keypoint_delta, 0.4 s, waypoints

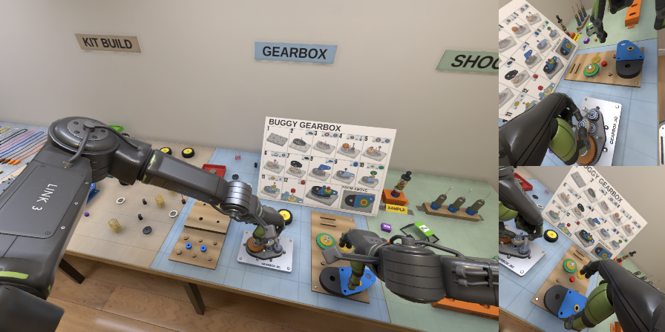R 235 509 241, 0 100 -1, 20 1 98, 84, tips 15 -3 125, 24 96 125, 6 97 125, -10 40 66, -21 39 60. L 54 577 337, -5 99 -16, -82 -14 -56, 4, tips 17 -33 106, 18 -60 108, 7 -45 62, -10 -43 56, -22 -42 51. Base. Camera 626, 0 65 76, 100 0 0

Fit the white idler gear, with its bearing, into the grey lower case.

R500500500t500500500i500500500m500500500r500499500l500500500 L500502500504502502496500497t500493495i501506498m500500500r500501501l501501501 B500500500
